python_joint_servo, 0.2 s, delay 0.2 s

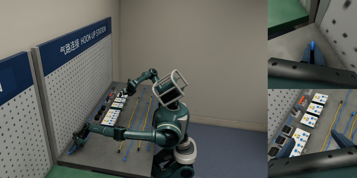R joints 136 40 -109 115 91 -110 -62, 428 -257 241, 35 -54 -76, -82 -57 2, 110. L joints 93 11 -118 41 66 -69 -90, 723 271 16, 46 54 -70, 75 -66 -2, 12. Torso joints 273. Base. Camera 96 1319 1101, 15 -88 -44, -98 -18 3
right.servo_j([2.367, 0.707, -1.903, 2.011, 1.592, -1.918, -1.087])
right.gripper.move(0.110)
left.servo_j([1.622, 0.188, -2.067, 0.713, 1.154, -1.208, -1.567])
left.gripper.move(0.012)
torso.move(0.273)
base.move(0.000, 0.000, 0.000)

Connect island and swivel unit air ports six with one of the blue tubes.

right.servo_j([2.368, 0.706, -1.902, 2.012, 1.594, -1.920, -1.086])
left.servo_j([1.677, 0.267, -2.065, 0.833, 1.146, -1.237, -1.552])
left.gripper.move(0.000)
